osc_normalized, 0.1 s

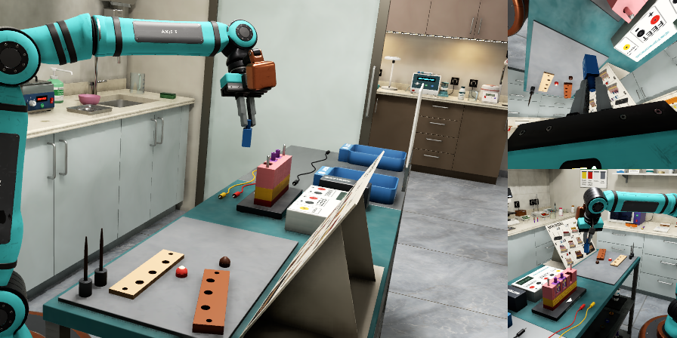R 490 412 263, 38 -28 -88, 60 80 0, 12. Camera 1084 -755 480, -42 87 -25, 88 46 10

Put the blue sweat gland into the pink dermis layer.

[0.009, 0.146, 0.000, -0.005, -0.003, -0.060, 1.00]
